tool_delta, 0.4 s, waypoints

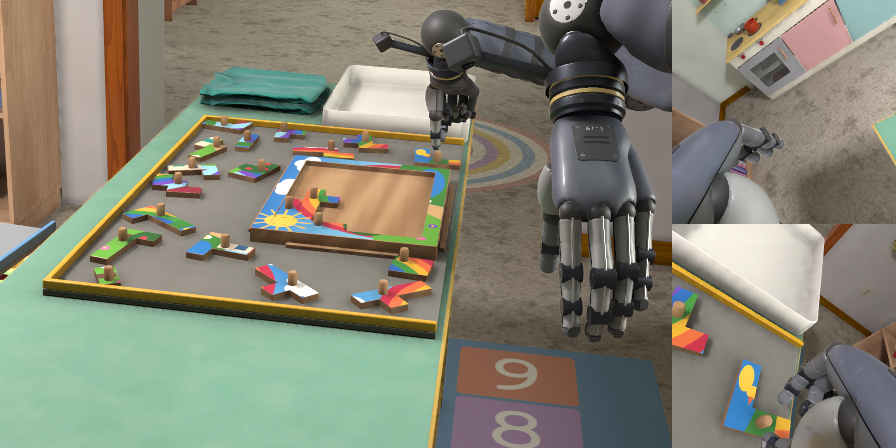R 198 535 1778, 0 100 -1, 30 1 95, 16, tips 15 25 124, 15 69 125, 7 44 74, -10 41 65, -22 39 59. L 200 364 807, 0 100 0, -2 0 100, 96, tips 15 12 123, 21 -106 124, 4 -106 125, -13 -107 122, -28 -104 102. Base. Camera 595, 2 37 93, 100 -5 0

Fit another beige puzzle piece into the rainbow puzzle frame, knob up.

R499502503500500501501t500500500i500500500m500500500r500500500l500500500 L500500500
